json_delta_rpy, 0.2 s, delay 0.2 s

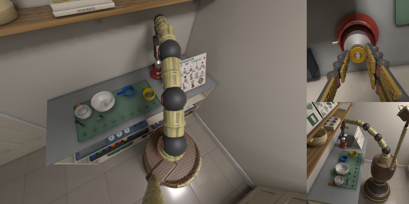R 661 -467 223, 0 0 -100, 34 94 0, 32. Base. Camera 31 140 817, 40 -35 -85, -66 -75 0

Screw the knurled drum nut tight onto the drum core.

{"arm": {"rotation": {"roll": 0.2, "pitch": -0.1, "yaw": -22.3}, "grip": 0.15}}
